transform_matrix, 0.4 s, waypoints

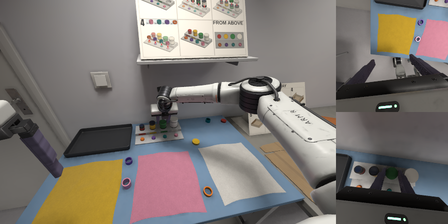R 688 -252 67, 49 -13 -86, -26 -96 0, 44. L 398 189 241, 0 0 -100, 0 -100 0, 128. Base. Head -25 32. Camera 150 -37 491, 77 -36 -53, -42 -91 0
right matrix: 0.832 -0.264 0.487 0.688 -0.229 -0.964 -0.132 -0.252 0.505 -0.002 -0.863 0.067; gripper: 0.044
left matrix: 1.000 0.002 0.001 0.398 0.002 -1.000 -0.001 0.189 0.001 0.001 -1.000 0.241; gripper: 0.128
base: 0.000 0.000 0.000
head: -0.434 0.558

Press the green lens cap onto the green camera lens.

right matrix: 0.835 -0.264 0.484 0.688 -0.230 -0.965 -0.130 -0.252 0.501 -0.002 -0.866 0.055; gripper: 0.034
left matrix: 1.000 0.002 0.000 0.398 0.002 -1.000 -0.001 0.189 0.000 0.001 -1.000 0.240
head: -0.432 0.561
